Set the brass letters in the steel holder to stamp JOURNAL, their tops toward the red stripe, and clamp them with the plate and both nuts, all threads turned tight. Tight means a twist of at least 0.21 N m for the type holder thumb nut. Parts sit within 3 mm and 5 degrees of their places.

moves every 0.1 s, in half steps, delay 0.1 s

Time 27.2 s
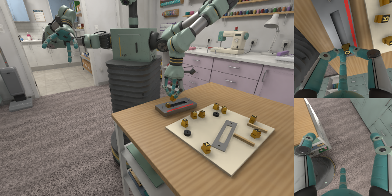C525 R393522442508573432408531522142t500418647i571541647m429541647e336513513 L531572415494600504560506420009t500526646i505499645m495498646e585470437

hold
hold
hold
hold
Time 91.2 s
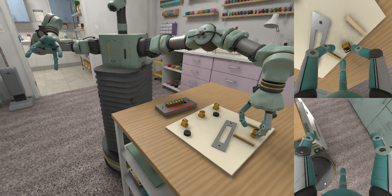C525 R375532435508573432408531522142t500418647i571541647m429541647e318522507 L601580357501600500597499524048t500532647i527484647m472484646e567507418

R501500504 Le496506499
hold
hold
hold
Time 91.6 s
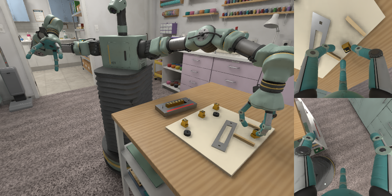C525 R375533435508573432408531522142t500418647i571541647m429541647e318524506 L601580357501600500597499524048t500532647i527484647m472484646e567508418

L498504502t500495500i496502500m503502501
L498512500498502502500
L498516500t500495500i496502500m504502500
L498516502t500495500i496502500m505503500
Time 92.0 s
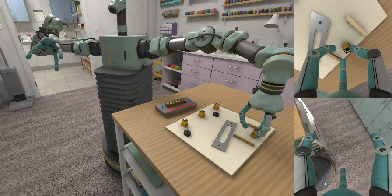C525 R375533435508573432408531522142t500418647i571541647m429541647e318524506 L600582357500600500597500523041t500528647i524486647m474485647e567509418

Lt500501500i496502500m505503500
Lt500501500i496503500m505502500
Li496503500m505503500
Li496503500m505503500
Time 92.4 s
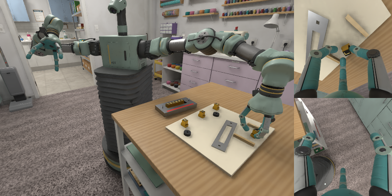C525 R375533435508573432408531522142t500418647i571541647m429541647e318524506 L601584357500600500597500523034t500528647i520488647m480488647e567510417

Li495502500m505503500
R498498502 Li495502500m505503500
Li495502500m505503500
Li495503500m505503500
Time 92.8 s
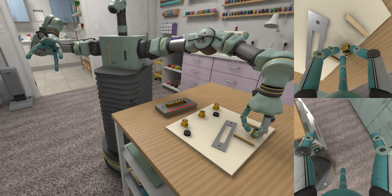C525 R375533435508573432408531522142t500418647i571541647m429541647e318524506 L601584357500600500597500523026t500528647i515491647m485492647e567510417

Li495503500m505503500
Li495503500m505503500
Li495503500m505503500
Li495503500m506503500
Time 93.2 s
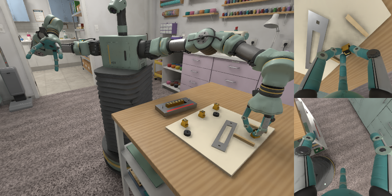C525 R375533435508573432408531522142t500418647i571541647m429541647e318524506 L601584357500600500597500523017t500528647i509494647m491495647e567510417

Li495503500
Lt500494498i494504496m507504495
Lt500485494i484509488m516509487
Lt500478490i476513479m524514478
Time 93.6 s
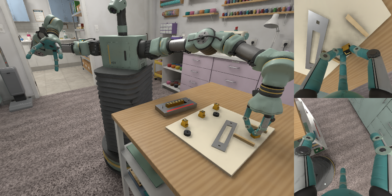C525 R375533435508573432408531522142t500418647i571541647m429541647e318524506 L601584357500600500597500523012t500528647i506497647m494497647e567510417

Lt500478490i476514479m525514479
hold
Li477513481
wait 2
L499476504
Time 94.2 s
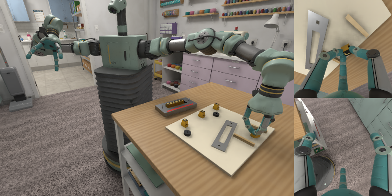C525 R375533435508573432408531522142t500418647i571541647m429541647e318524506 L601584357500600500597500523009t500526646i505497645m495498645e567510417

L495456507
L487434517500508500500
L477426534500516500500
L466436551502526500500
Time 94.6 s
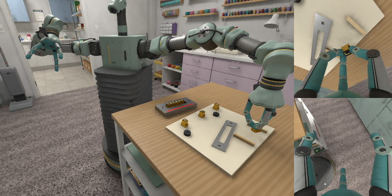C525 R375533435508573432408531522142t500418647i571541647m429541647e318524507 L599576358499600500598501520009t500526646i505497645m495498645e568505419

L454462570502534500500
L444484582502542500500
L433494595500550502500
L427494604503556503500
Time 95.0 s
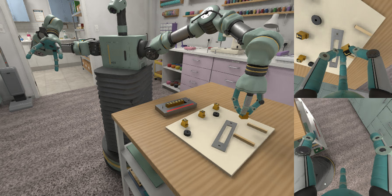C525 R375533435508573432408531522142t500418647i571541647m429541647e318524507 L591570371500600500600500497009t500526646i505497645m495498645e573489433

L420494612503560503500
L419496614503560503500
L419496614503560503500
L421496614503560503500e498454564
